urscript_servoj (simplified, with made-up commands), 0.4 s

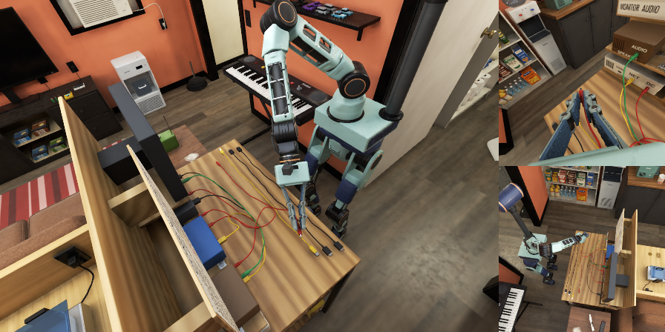R joints 41 47 61 124 -42 -2 -17, 528 242 211, 40 65 -65, 85 -52 0, 10. Torso joints 426. Base. Camera 800 487 889, -32 -58 -74, -80 59 -11
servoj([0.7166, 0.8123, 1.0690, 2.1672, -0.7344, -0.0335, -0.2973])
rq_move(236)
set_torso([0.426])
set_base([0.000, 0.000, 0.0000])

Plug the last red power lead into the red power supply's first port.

servoj([0.7944, 0.5918, 0.9814, 2.2604, -0.5808, -0.1704, -0.1900])
rq_move(255)
